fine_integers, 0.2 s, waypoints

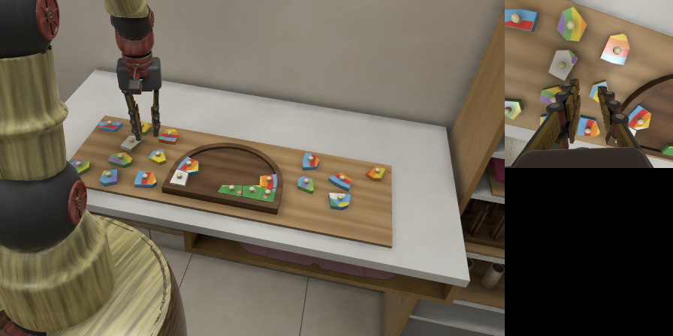R 510 182 87, 0 -1 -100, 53 -85 1, 27. Base. Camera -235 -397 792, 69 28 -67, 42 -91 5
50960,18239,8674,30091,8582,-108,2684,0,0,0

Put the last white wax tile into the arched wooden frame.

51578,23700,6556,31130,3635,-70,2686,5,-90,2
